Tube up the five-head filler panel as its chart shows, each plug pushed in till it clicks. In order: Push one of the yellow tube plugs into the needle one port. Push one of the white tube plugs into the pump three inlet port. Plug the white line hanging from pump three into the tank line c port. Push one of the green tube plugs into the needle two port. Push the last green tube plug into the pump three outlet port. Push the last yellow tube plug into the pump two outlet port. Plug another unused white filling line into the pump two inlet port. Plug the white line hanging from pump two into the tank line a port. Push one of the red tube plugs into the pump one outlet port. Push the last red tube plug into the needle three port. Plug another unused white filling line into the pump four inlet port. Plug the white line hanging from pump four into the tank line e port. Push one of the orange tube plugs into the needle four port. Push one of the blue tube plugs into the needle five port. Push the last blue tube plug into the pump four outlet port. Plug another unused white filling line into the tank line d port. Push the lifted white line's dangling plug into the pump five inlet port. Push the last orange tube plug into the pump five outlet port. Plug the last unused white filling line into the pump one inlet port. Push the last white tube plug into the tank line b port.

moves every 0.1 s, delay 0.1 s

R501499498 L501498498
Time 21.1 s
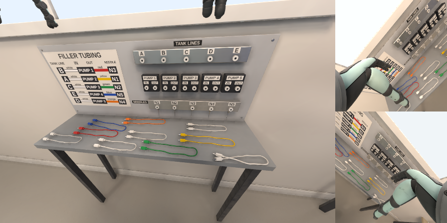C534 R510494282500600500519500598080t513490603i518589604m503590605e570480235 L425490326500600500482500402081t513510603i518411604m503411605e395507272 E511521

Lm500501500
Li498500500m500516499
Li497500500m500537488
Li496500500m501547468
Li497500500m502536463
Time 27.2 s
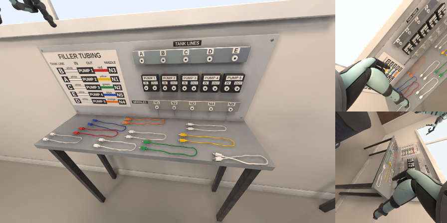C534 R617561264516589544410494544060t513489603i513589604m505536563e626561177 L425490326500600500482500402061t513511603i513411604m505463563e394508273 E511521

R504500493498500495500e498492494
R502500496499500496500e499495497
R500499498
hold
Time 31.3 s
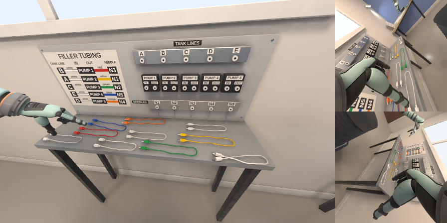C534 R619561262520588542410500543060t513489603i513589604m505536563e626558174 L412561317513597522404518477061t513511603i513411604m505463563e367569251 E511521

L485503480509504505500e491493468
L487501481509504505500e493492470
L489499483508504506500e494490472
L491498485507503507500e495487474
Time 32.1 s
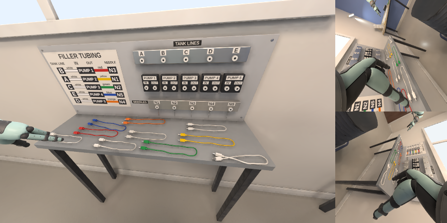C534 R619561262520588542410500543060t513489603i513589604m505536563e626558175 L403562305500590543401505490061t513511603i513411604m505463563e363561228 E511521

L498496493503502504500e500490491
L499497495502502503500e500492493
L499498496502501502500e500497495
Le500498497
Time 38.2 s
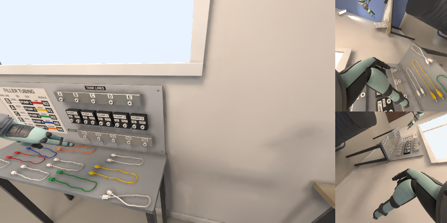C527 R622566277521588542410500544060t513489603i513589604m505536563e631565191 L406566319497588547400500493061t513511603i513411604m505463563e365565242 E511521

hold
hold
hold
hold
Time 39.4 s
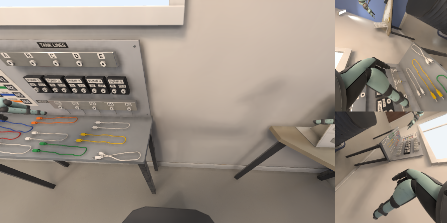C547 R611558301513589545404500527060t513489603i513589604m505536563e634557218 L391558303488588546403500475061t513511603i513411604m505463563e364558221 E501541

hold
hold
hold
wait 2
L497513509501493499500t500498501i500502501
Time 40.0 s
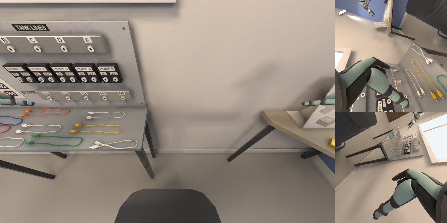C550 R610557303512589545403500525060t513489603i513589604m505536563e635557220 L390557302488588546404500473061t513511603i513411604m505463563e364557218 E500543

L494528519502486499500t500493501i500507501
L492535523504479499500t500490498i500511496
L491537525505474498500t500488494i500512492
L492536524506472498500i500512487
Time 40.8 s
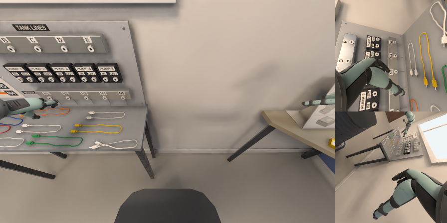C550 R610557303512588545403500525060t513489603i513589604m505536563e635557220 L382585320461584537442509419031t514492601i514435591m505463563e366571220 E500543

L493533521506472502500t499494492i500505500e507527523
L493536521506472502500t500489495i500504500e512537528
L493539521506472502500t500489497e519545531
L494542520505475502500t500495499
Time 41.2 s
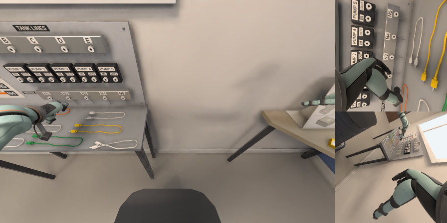C550 R610557303512589545403500525060t513489603i513589604m505536563e635557220 L378601329447581524479515403021t513486591i514442592m505463563e371586231 E500543

L496543517504480502500
L499537510502489502500t501499500
L500529504t501497500
L499518500t501496500
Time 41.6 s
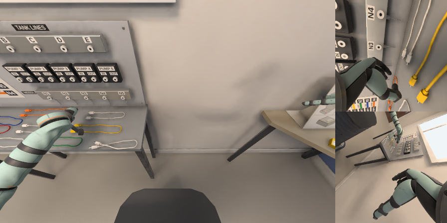C550 R609557303512589545403500525060t513489603i513589604m505536563e635557220 L377619335440579513502518402016t514482591i514443592m505463563e379598237 E500543

L499509499t500499499i500502499
Lt500497499i501505498m500500498
Lt500500499i500501500m500500499
Lt500497499i500502499m500500499
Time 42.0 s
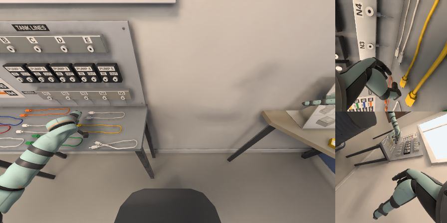C550 R610557303512588545403500525060t513489603i513589604m505536563e635557220 L376623336440579514502519402012t514479590i515446591m505463562e380599237 E500543

Lt500500501i499497501m500500501
L499499499
L497502500501501499500i500498501
L495505501
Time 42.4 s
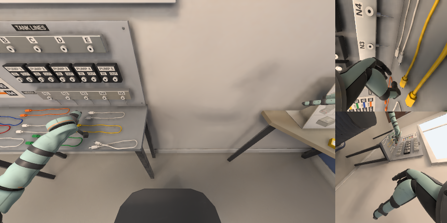C550 R609557303512589545403500525060t513489603i513589604m505536563e635557220 L376623336441579514502519402012t514478591i514443592m505463562e380599237 E500543

L496507500
L498508500500501500500
L500506500
L500504500
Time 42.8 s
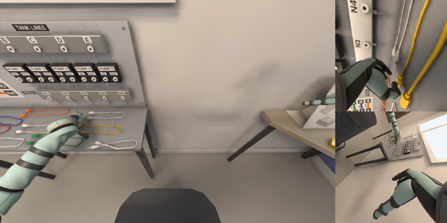C550 R610557303512589545403500525060t513489603i513589604m505536563e635557220 L375627336441579515501519402012t514478591i515443592m505463562e380599236 E500543

L500505502
L500506506
L500504508
L500501508
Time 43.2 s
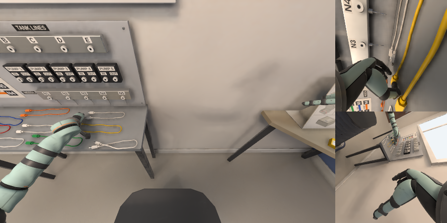C550 R610557303512589545403500525060t513489603i513589604m505536563e635557220 L375629339441579515501519402013t514478591i515443592m505463562e381600238 E500543

L501501503
L503503497
hold
hold
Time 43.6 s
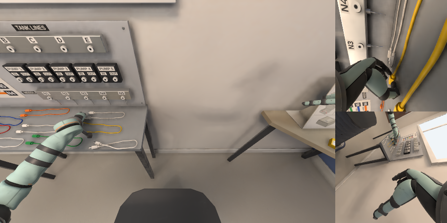C550 R609557303512588545403500525060t513489603i513589604m505536563e634557220 L376630340441579515501519402011t513477590i515443592m505463562e382601239 E500543

Lt502498501i500503500
L500501499t502496501i500505500
Li500505500
Lt502497500i500505500
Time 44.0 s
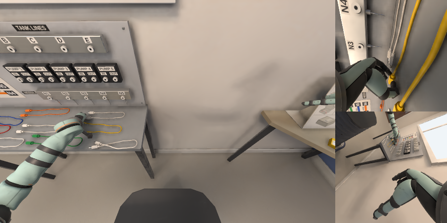C550 R609558303512588545403500525060t513489603i513589604m505536563e634557221 L376630340441579515501519402007t512474590i515447592m505463562e382601239 E500543

Lt502498500i501505500
Lt502501499i501503498
Lt502496498i501507496m500500498
Lt503491496i502511493m500500497
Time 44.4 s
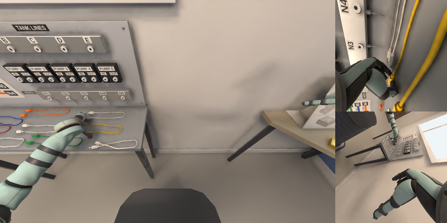C550 R609558303512589545403500525060t513489603i513589604m505536563e634557220 L376631339441579515501519402005t512474589i515449592m505463562e382601239 E500543

Lt503489495i502511493
Lt503488495i502512493m500500497
Lt503489496
Li503513493m500500497
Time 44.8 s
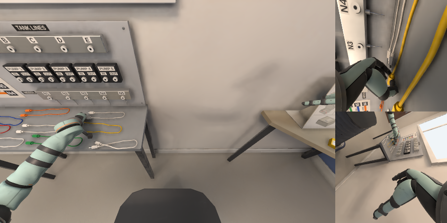C550 R609557303512589545403500525060t513489603i513589604m505536563e634557220 L376631339441579515501519402003t513472588i515450591m505463558e382601239 E500543

hold
L499498498
L499490496m500500498
L499479493t502491497i502511493m500500498e491490497
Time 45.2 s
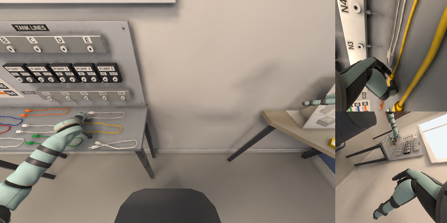C550 R609557303512589545403500525060t513489603i513589604m505536563e635557220 L376629339441579515501519402003t514473589i515450592m505463556e381601238 E500543

L498468489496504500500t501495499i501507496m500500498e483478495
L496462486492510499500t501496499m500499498
L492464488488516499500t501495499i502508495
L489470490484520500500t501493498i502509494
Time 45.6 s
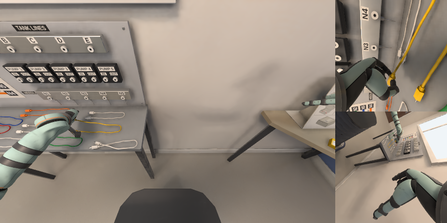C550 R609558303512589545403500525060t513489603i513589604m505536563e635557220 L374615334443581515487509401004t514473589i515450592m505463553e372587235 E500543

L486475493482521502500t501491497i502510494
L484480495482521503500t501490496i502511493
L482483496483521504500t502489496i503512492e492463506
L480486497484521505500e496473508
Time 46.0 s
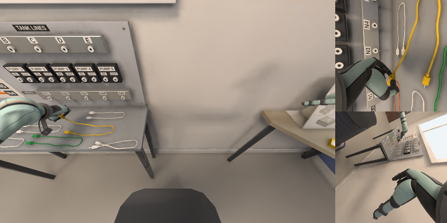C550 R610558303512589545403500525060t513489603i513589604m505536563e635557220 L368607332443582511457482412004t514473589i515450592m505462553e365567236 E500543

L479490498484521507500t501490496e498480509
L479494498485521508500e500488512
L479496500485521510500e502496514
L479498501486521512500
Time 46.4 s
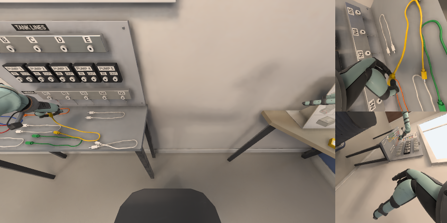C550 R610557303512588545403500525060t513489603i513589604m505536563e635557220 L358604331437577512436457437004t514472589i515450592m505462553e365561241 E500543

L479500501488521513500
L478500502489521513500
L478500503490521515500
L478501505491521516500t501491497
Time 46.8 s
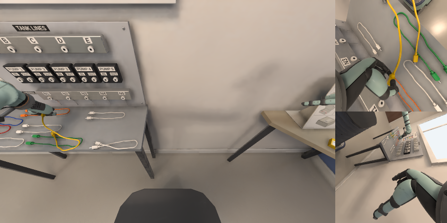C550 R610558303512588545403500525060t513489603i513589604m505536563e635557220 L348605333428566521431435468003t514472589i515450592m505462553e366562247 E500543

L477501510493520517500t501490496
L477502515495520517500
L480502522496518516500
L484502529498515514500i503513492
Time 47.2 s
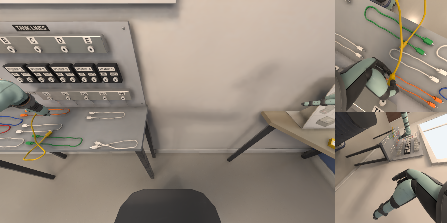C550 R610558303512588545403500525060t513489603i513589604m505536563e635557220 L338606341423551538443418495003t513472589i515450592m505462553e369566254 E500543

L490501529500509509500
L496500525
L500499516
L501498508501500501500
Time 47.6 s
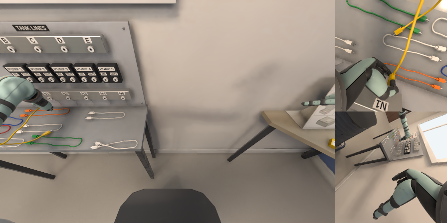C550 R610558303512589545403500525060t513489603i513589604m505536563e635557220 L335607351422545544449414500003t513472589i515450592m505462553e374569264 E500543

Lt502492498i503511493
Lt501496500i502508495m500500499
L500499499t501498500i500506496
hold
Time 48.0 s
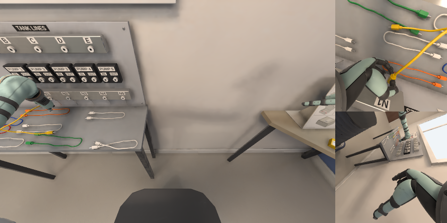C550 R610558303512588545403500525060t513489603i513589604m505536563e635557220 L335606352422545544450413499004t513473590i518451591m505462552e375569265 E500543

hold
Lt501496498
hold
hold
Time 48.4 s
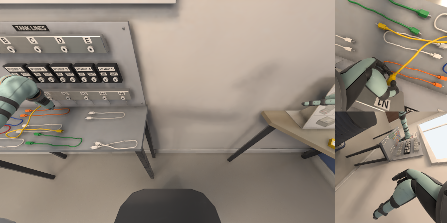C550 R610558303512589545403500525060t513489603i513589604m505536563e635557220 L335607352422545544450413499004t513474590i516452591m505462552e375569265 E500543

hold
L497498502
L495498504
L498499505
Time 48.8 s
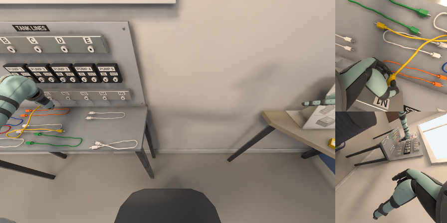C550 R610558303512588545403500525060t513489603i513589604m505536563e635557220 L334606353422545544450413499004t513474590i516452591m505462552e376569267 E500543

L500499505
L501498504
L501498503
L502499501503498500500
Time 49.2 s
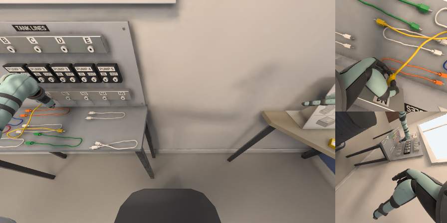C550 R610558303512589545403500525060t513489603i513589604m505536563e635557220 L334607356422545544450413499004t513474590i516452591m505462552e377569269 E500543

L503499500506497500500
L503498500506497500500
L503498501506497500500
L503499502505497500500
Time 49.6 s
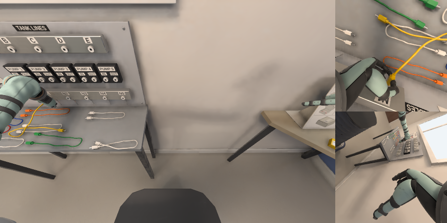C550 R610558303512588545403500525060t513489603i513589604m505536563e635557220 L335607356420541544450414489004t513474590i516452591m505462552e376571267 E500543

L502499502503498500500t501495498
L501498502t501493498i500506497
Lt502492497i501507496
Lt501491496i501508495
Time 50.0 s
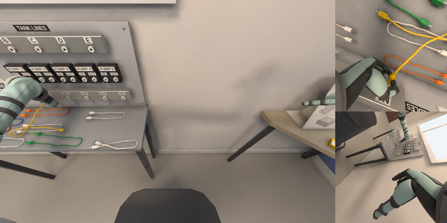C550 R610558303512588545403500525060t513489603i513589604m505536563e635557220 L336607357419540544451414486004t514473590i515451591m505462552e376571267 E500543

Lt502489496i502510495
Lt501489495i502511494
hold
Lt502487494i502513491m500500501
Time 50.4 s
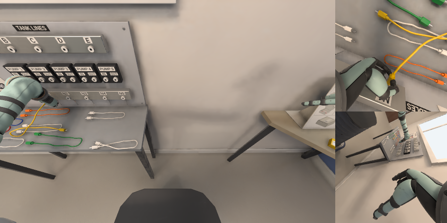C550 R610558303512589545403500525060t513489603i513589604m505536563e635557220 L336607357419539544451414486003t514472589i517452591m505462552e376571267 E500543

L501498501t502484492i502516489
L501498503t502483491
L501498504t503482491i503518488
L501498505
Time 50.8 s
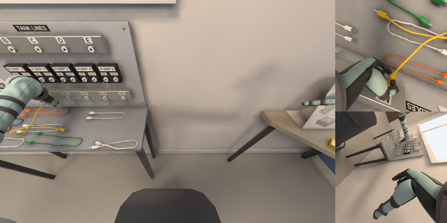C549 R610558303512588545403500525060t513489603i513589604m505536563e635557221 L336607358419540544451414486003t514472589i516452591m505462553e377571268 E500543

L501497505
hold
L501497505500500500500
hold
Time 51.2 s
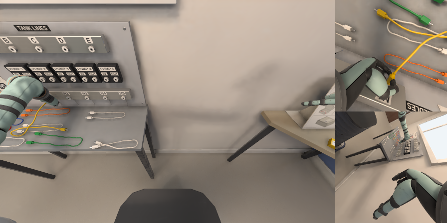C549 R610558303512588545403500525060t513489603i513589604m505536563e635557221 L335607359419540544451414487002t515472589i516452591m505462553e378571270 E500543

L502497505
L503497506
hold
L502496506
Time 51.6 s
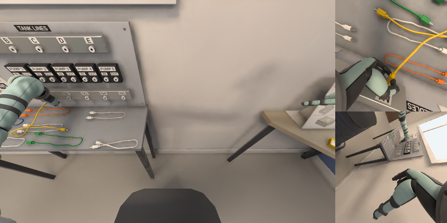C549 R610557303512588545403500525060t513489603i513589604m505536563e635557221 L336607359419540544451414487002t515472589i516452591m505462553e378571271 E500543

hold
hold
L501497504500500500500
hold
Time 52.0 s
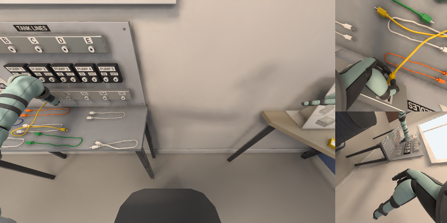C549 R610558303512588545403500525060t513489603i513589604m505536563e635557221 L335607360419540544451414487002t515472589i516452591m505462553e378571271 E500543

hold
L502497500t502486493i503515491
L502497498t501488495i502512493
L501497498t501490496i502511494
Lt501493497i501508496
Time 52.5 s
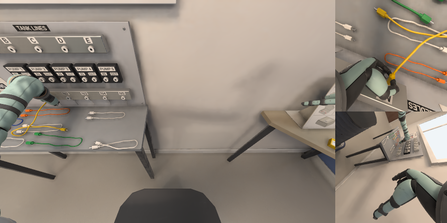C550 R610558303512589545403500525060t513489603i513589604m505536563e635557220 L336607359419540544451414487003t515472590i516452592m505462553e378571269 E500543

Lt500497499i500503499
L501498500t500500499i499500500
Lt500501500i500499500
L500498500t501502499i500499499
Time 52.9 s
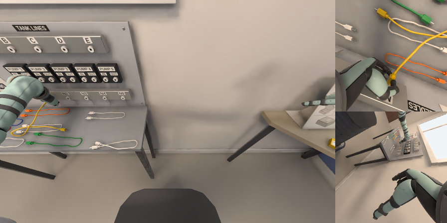C550 R610558303512588545403500525060t513489603i513589604m505536563e635557220 L336607359419540544451414487005t514474590i515450592m505462553e377571269 E500543

Li500498499
Lt499506500i499493499m500500501
Lt499505501i499492500m500501505
Lt499503501i499495500m500500505
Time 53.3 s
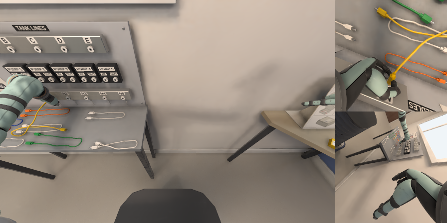C550 R610558303512589545403500525060t513489603i513589604m505536563e635557220 L336607359419540544451414487013t514479590i515444591m505463554e377571269 E500543

L501498497t500499500i500499500m500500505
L506495490t500499500m500500505
L512492480500499499500t500498500i500503500m500501504
L516491468501495496500t501495500i501505500
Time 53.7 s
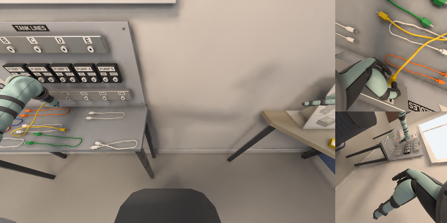C550 R610558303512589545403500525060t513489603i513589604m505536563e635557220 L338605355419540543451414487012t514478590i514443591m505463561e374570264 E500543

L517491461503490491500
L518494465505485487500i501505500
L519498475506481484500i500505500
L521501486507479482500t500499500
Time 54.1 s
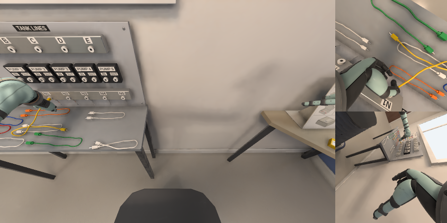C549 R610558303512588545403500525060t513489603i513589604m505536563e635557221 L347603341419551530441425469004t515473590i515449592m505464562e368566251 E500543

L524502493509478482500t500498500
L524502496511478483500t500498500
L524501498512479484500t500497500
L523501498513479486500t500499499i500503499e500510494
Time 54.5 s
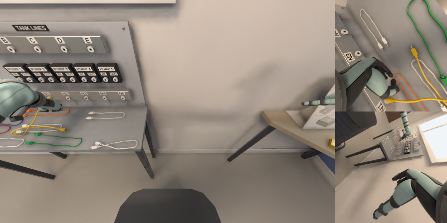C550 R610558303512589545403500525060t513489603i513589604m505536563e635557220 L357605338427567514440448439001t515471590i515451592m505464562e368567248 E500543

L522501499514479487500t500499500i500501500
L523502501515479488500i500501500
L523503501516479490500t500499501i500499501
L523504501518479491500
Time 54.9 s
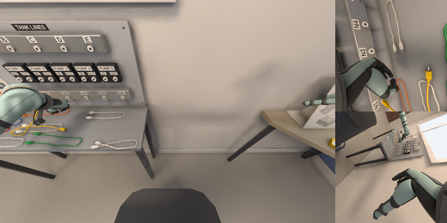C550 R610557303512589545403500525060t513489603i513589604m505536563e635557220 L368606339436577508458474413000t515470590i515452592m505464562e368572245 E500543

L524504501518479492500i500499500
L525506502518479494500e513534501
L526510504519479495500
L527517507518481497500
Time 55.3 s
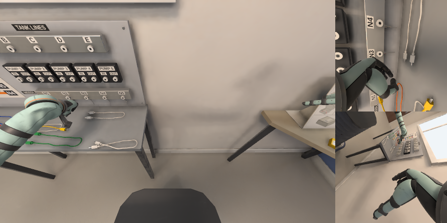C550 R610557303512589545403500525060t513489603i513589604m505536563e635557220 L379610340441580511487504401000t515470591i515452592m505464562e374586246 E500543

L526523510516483499500t500503500i500497500
L518524511509490500500t500508500i499492500
L509523510503497500500
L503516507
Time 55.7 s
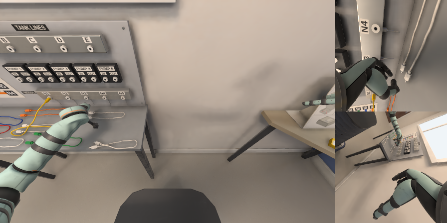C550 R609557303512589545403500525060t513489603i513589604m505536563e634557220 L387620345440579513504519402008t515476591i515445592m505464562e383599250 E500543

L500508503
L499503500
hold
hold
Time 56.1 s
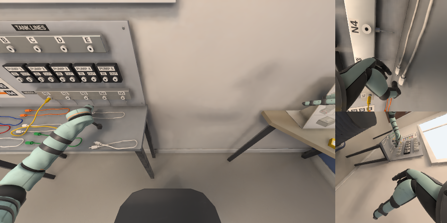C550 R610557303512589545403500525060t513489603i513589604m505536563e635557220 L387623346440579513503519402011t515478591i515444592m505464562e384600250 E500543

L499506499
L499514500
L499515500
L499512499
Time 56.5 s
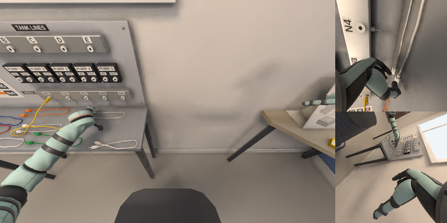C550 R609557303512589545403500525060t513489603i513589604m505536563e635557220 L387628347440579513503519402011t515478591i515444592m505464562e385601250 E500543

L499508499
L500505499
L500503499t500501500
hold
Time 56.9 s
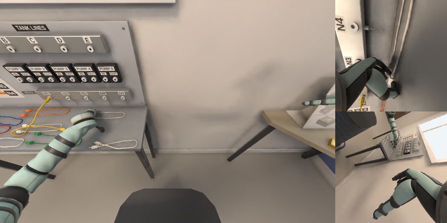C550 R609558303512588545403500525060t513489603i513589604m505536563e634557220 L386630347440579513503519402010t513477589i515444592m505464562e385602250 E500543

hold
Lt502499502i500503500
Lt502497502i500505500
hold
Lt502497501i501505500
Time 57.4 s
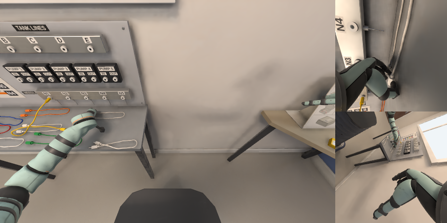C550 R609558303512588545403500525060t513489603i513589604m505536563e634557221 L387630347440579513503519402008t513476590i515447592m505464562e385602250 E500543

Li501505500
Lt502498501i500500499
Lt502498499i500504498
Lt503493497i502509495m500500498
